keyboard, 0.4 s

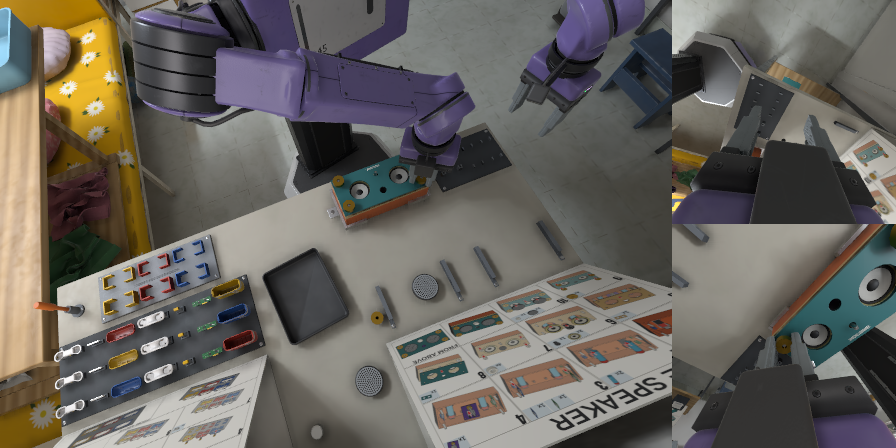R 109 605 332, 0 100 0, -96 0 29, 22. L 314 543 415, 0 100 0, 58 0 -81, 63. Base. Camera 685, -10 93 36, 99 11 0

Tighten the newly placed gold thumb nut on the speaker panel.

R> q18 z11
